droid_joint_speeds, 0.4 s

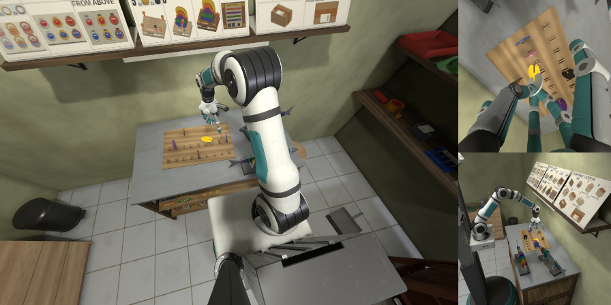R joints -12 35 92 1 52 -81, 630 125 231, 0 1 -100, -4 100 1, 2, tips 0 -8 146, 90 -29 145, 6 7 147, -6 7 147, -90 -29 145. Torso joints 766. Base. Head -14 59. Camera 9 172 897, 50 -12 -86, -24 -97 0

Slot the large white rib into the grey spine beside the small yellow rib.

[0.41, -0.11, 0.12, 0.03, -0.01, -0.55, 1.00, 0.000, 0.000, 0.000, 0.000, 0.000, 0.000, -0.003, -0.001, 0.000, 0.000, 0.000, 0.000, -0.001, 0.000, -0.002, 0.000, 0.000, 0.000, 0.000, 0.00, 0.00]
